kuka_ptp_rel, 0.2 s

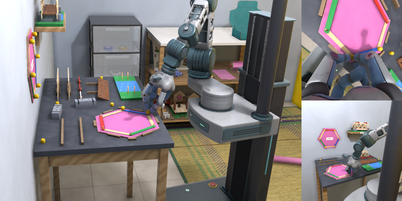R joints 89 -132 -4 138 19 30 127, 358 -29 822, 36 -5 -93, -9 -100 2, 19, tips 0 -18 157, 20 0 157, 0 20 157, 24 0 98. Torso joints 462. Camera 903 1321 1442, -34 -86 -38, -93 35 4

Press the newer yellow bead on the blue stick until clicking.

PTP_REL {A1 0.87, A2 -1.95, A3 -0.88, A4 2.19, A5 0.38, A6 -2.62, A7 1.04}
GRIP(19.5)
